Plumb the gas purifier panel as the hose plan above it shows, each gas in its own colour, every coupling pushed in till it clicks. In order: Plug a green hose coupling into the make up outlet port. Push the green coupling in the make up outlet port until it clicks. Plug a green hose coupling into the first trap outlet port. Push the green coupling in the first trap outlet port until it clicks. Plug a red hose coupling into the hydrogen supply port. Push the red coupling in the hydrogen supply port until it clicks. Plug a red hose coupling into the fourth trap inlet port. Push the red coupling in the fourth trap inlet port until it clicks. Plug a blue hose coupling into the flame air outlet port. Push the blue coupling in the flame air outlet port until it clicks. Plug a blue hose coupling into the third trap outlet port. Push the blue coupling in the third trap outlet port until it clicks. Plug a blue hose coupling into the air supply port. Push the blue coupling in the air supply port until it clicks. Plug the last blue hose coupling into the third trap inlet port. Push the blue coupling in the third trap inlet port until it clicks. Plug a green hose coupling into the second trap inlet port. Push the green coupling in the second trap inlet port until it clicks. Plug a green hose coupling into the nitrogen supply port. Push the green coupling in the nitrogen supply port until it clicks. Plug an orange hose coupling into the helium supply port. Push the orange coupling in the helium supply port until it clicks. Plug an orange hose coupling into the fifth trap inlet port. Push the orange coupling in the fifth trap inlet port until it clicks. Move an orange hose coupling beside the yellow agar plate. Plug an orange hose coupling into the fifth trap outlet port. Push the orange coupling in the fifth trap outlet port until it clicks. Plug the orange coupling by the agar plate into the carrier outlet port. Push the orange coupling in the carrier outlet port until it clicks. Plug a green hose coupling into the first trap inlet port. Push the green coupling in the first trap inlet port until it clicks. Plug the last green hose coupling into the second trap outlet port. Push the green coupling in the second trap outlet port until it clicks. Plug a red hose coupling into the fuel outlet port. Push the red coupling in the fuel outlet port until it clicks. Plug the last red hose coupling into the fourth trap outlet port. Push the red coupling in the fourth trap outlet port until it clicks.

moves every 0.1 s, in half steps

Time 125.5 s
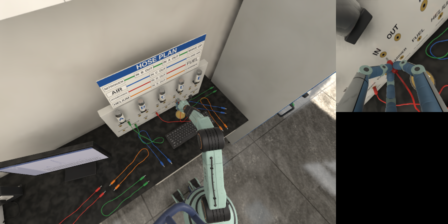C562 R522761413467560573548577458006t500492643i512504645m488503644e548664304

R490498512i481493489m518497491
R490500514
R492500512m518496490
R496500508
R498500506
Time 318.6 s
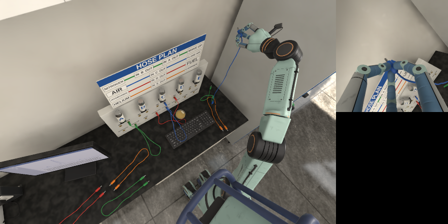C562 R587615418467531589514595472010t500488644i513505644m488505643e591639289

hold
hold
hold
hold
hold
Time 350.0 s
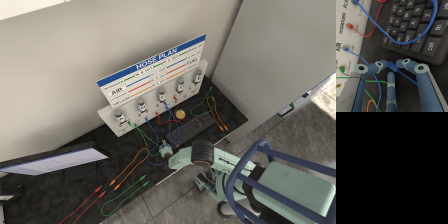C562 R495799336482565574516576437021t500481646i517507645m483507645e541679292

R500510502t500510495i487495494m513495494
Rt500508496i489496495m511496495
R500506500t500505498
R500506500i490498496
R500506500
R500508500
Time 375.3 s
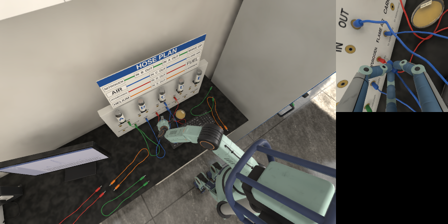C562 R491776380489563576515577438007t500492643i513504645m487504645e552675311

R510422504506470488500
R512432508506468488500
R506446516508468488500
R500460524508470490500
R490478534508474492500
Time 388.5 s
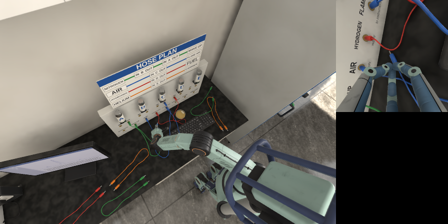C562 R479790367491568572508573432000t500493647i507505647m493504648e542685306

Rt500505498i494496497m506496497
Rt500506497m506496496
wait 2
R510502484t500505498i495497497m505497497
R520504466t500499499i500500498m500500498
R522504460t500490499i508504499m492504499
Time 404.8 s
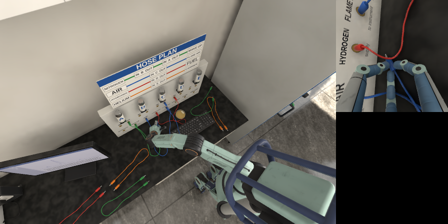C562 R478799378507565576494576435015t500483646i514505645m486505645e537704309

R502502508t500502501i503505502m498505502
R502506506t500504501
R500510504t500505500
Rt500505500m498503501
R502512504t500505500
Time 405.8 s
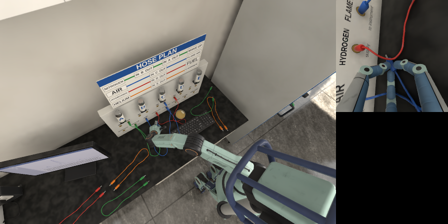C562 R478800379507565576494576435011t500488647i514504645m487504645e537704310

Ri495501499
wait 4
R502506502
R502498502
R500494492
R496488478t500507497i494499498m506499498
R492478466t500506497i492497497m507497497
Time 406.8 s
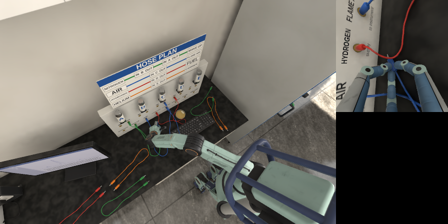C562 R477798377507565576494576435009t500492645i513507645m487506646e537702309

R492472464t500506497i491496496m509496496
R494468468t500505497i490495495m509496495
R494468476t500504498m507497496
R498478486t500495503i504503503m496502503
R500490496t500499503i501501503m499500503
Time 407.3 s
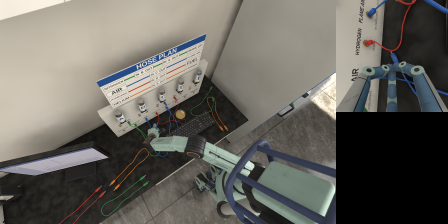C562 R476791369507565576494576435001t500495644i508505644m492505644e537696304

hold
Rt500503501i498498501m503498501
R500500500i496498500m504498500
Rt500502500i496497500m505497500
R500498500i495497500m505497500
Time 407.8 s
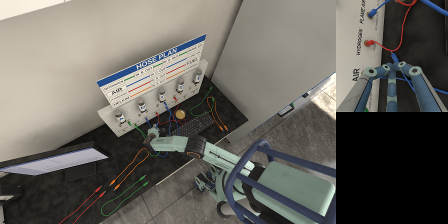C562 R476790369507565575494576435001t500494647i509505647m492505647e537696304

Rt500503498i498498498m503498498
Rt500506497i494497497m506496496
Rm506496496
Ri494496497
Ri495496497m506496497
R504500504498492500500t500501499i498498498m503498498
R510498506496482500500t500491500i506503499m494503499
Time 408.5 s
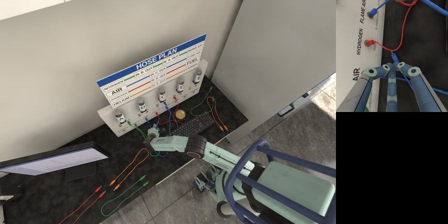C562 R476790370505566575496575435000t500494647i507505647m493504648e538694305

R514498508494478500500t500482499i514507499m486508499
R512498510494476500500t500481499i515508500m485509499
R512498510494476500500
R514496508492476498500t500495500m494503500
R512498508492476498500
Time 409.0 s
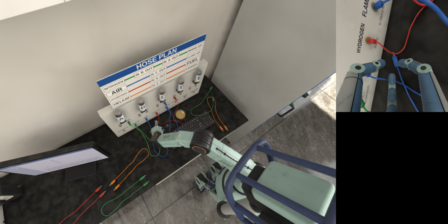C562 R479790372491569572510572432034t500474646i521512646m479513646e544684308

R512498508494478500500
R508498506496484500500
R504500502498492500500
hold
hold
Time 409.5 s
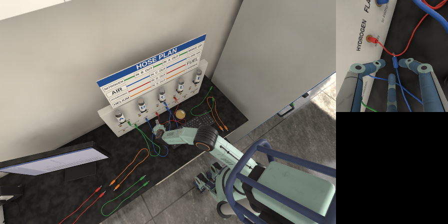C562 R481789373481572567520570431036t500474647i523513647m477513646e548680311

hold
R494510512498500500500
R486522524498498500500
R484528528
R484528524500498500500
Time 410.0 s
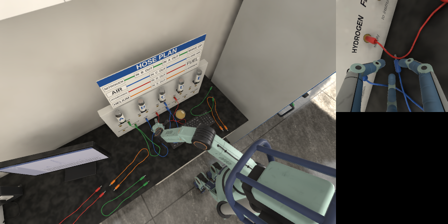C562 R478793377480572566521569431036t500474646i523513647m477513646e546685313

R490524514
R498520504
R500518500
R500514500500498500500t500505500i495498500m504498500
R500510498500496500500i496498500
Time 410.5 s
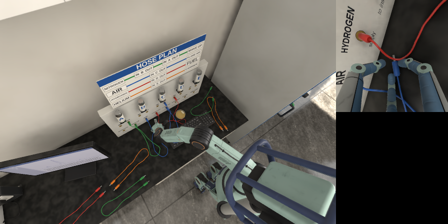C562 R477798379479572566522569431031t500476647i521510646m479510646e544690315

R502510498498492500500t500505500i496499500
R502508498498488500500t500505500i496500501m504500501
R502508500500488500500t500505500i496501501
R500508498500486500500t500505500i496501501m504501501
R500508498500486500500t500505500i495500501m502502501
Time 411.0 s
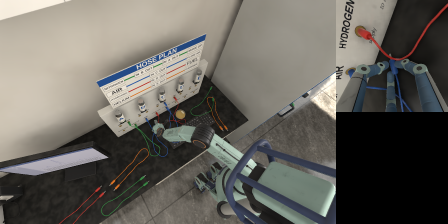C562 R477799378472572563529569434018t500484647i516506646m483506646e546688316

R502508498500488500500t500505500i500503500m500504500
R504508498498490500500t500505500
R502510498t500503500m499505501
R502510498t500503498i494500499m506501499
R502512498t500505497i491498498m509499498
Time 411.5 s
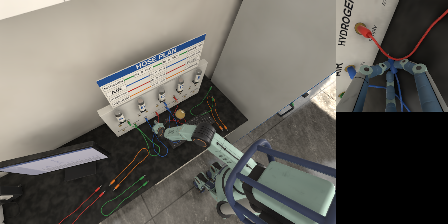C562 R477799378468572561532569435014t500487647i515505645m484505645e547687317

R502514498m508500498
Rt500507497m508500498
Rt500508496i491500497m509500497
Rt500509496i490499496m510500497
Rt500510495i488498495m510499496
Rm511499496
Rt500511494i487497494m512498495
R500510500
R500504500
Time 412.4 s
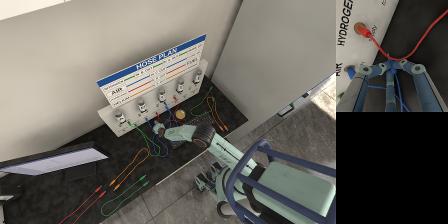C562 R477800378469572562532569435012t500487646i514503645m485503645e547688317

R500496498
R500490492
R498482488t500507497i486494493
R498474488t500501500i488494493
R498468490t500503499
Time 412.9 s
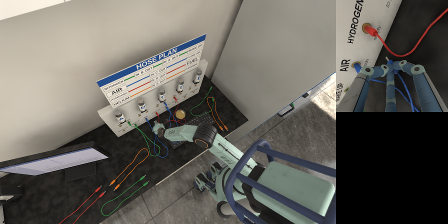C562 R477795376469573561533569435004t500494643i511503645m488502644e548684315

R500464492
R500466494
R498478496
R498492500
R500498500i488494493
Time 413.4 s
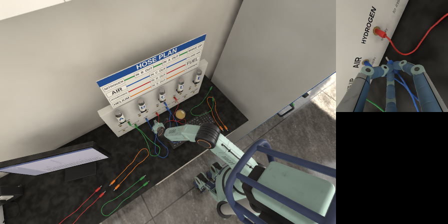C562 R477789375469573561532569435003t500495643i511504645m488502644e550679314

hold
Ri488496494m510499495
hold
R502502500500498500500
R510506500502486500500
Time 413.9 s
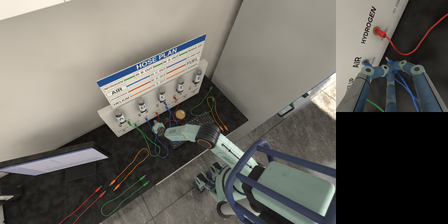C562 R477789375468573561533569435003t500495643i511504645m488503644e550679314

R518510498500476500500
R524518498500470500500
R524524496500470500500
R518528496498476500500
R514526496498482500500
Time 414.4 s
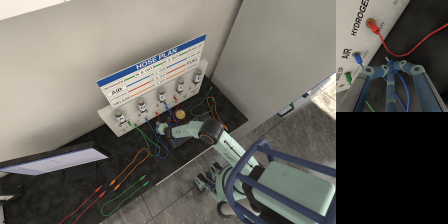C562 R482795374454573551548569446003t500495643i511504645m488503644e554678318

R508522498
R502518498
R498512500
R500506500t500502499
R500504500t500498500i493499496m506500497
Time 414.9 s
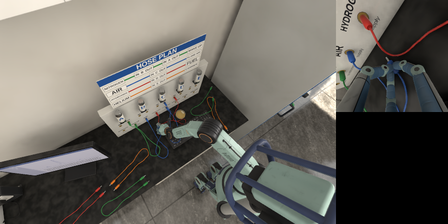C562 R483798373453573550550569447003t500495643i511504645m488503644e554680320

R500502500t500489503i501503500m498505501
Rt500484504i507507502m493508503
Rt500486503i508508502m492509503
Ri508508502m493508503
Ri504503501m496504501
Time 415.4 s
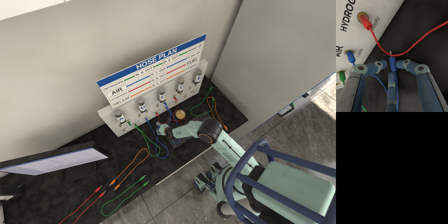C562 R483798373453573550550569447025t500478646i518510646m482510646e554680320

Ri503503501
Ri503503501
Rm498503501
R500498500
R500484500m498504501
R502472498502500500500m498503501
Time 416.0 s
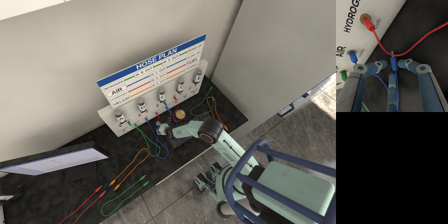C562 R483796373453573550550569447030t500478646i521512647m480513647e554679320

R516472488506510504500i500499500m500499500
R530482476508522506500i499499500m501498500
R532490470510524508500
R532492474510522508500i499499500
R520494484506516504500
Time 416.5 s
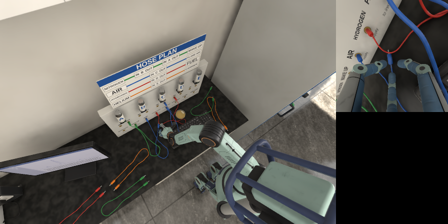C562 R490792368458566563536575445029t500478646i520511647m481511647e554674314

R508498494
R502500498502502500500
hold
R500500500
hold
hold
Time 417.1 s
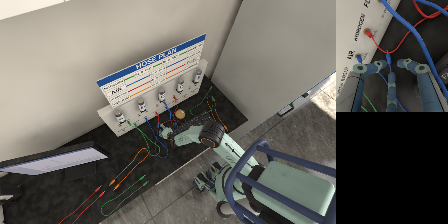C562 R491792367459565564535576445028t500478646i520511647m481511647e553674313

R490502508500516500500
R478504514498532500500
R474506512498538498500
R476504512498538498500
R476504514498538498500
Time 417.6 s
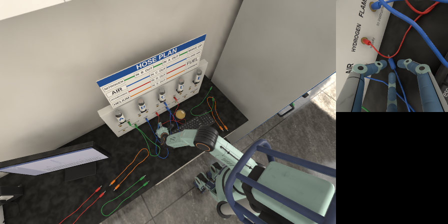C562 R486792371480566572517575436028t500478646i520511647m481511647e548680310

R476504514498538500500
R476506514498538500500
R478506514498534498500
R486514512498520500500
R496520510500508500500
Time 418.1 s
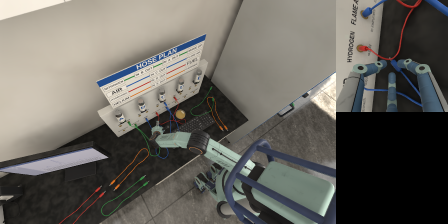C562 R481795374501568573499573432028t500478646i520511647m481511647e541692309

R502520510
R500518508
R500514504
R500512500t500501500i499500500m501499500
R502512500t500504499i495498498m505498498
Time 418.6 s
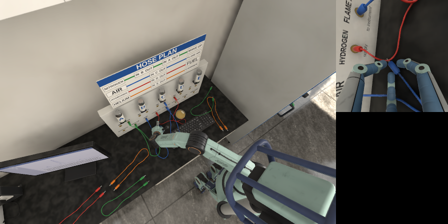C562 R481799375501568574499574432026t500479646i519509646m481508646e540696310

R500512500t500507497i490497496m510497496
R500510500t500510496i487495494m513495494
R500508498t500508496i489496495m511497495
R500506498m509498496
R500506500t500504499i490498497m509499497
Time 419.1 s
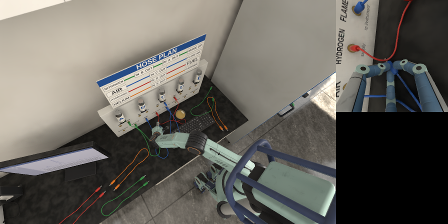C562 R481800375501568574499574432010t500487643i513503643m487503643e539697310

R500508500
Rm509499497
R500510500i490499496m510499496
R500508500t500505498
R500502502i489499496
R500494500
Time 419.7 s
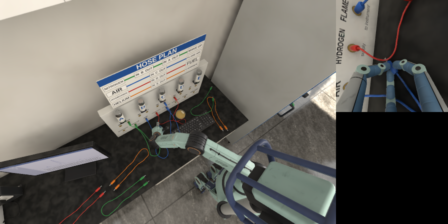C562 R481800375501568574499574433010t500488644i513503644m487503644e539697310

R498486496
R496482490
R494482482
R492484478m511498495
R490478482
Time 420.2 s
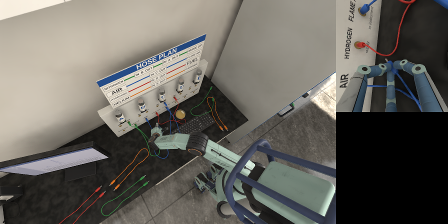C562 R480795371501568574499574432009t500490643i513504645m488503644e539694307

R492470486
R494464492
R496464498
R498476500
R500490500
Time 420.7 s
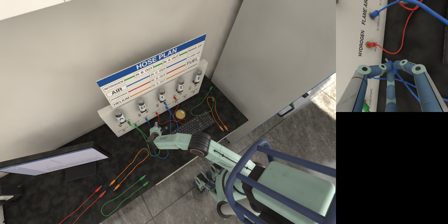C562 R479788370501568573499573432009t500490643i513504645m488504644e541688306

R500496500
hold
hold
R502478502500496498500t500503499i487497494m512497495
R506454504502490498500i486496493m513496494
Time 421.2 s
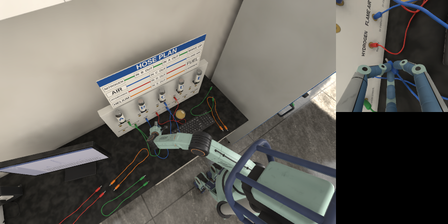C562 R479784370500568574501574432008t500490643i513504645m487504644e542687306

R514436508502482494500t500504498
R522428512502474490500m514496493
R528430518504470490500
R534440524504470490500t500503499
R534450530504470490500
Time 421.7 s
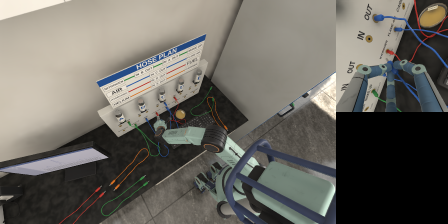C562 R485767374488566574522575437008t500491642i513504645m488503644e554669306

R532458536504470490500
R526470542506470490500
R518480546506472492500
R504492550504474492500
R494500548504478494500
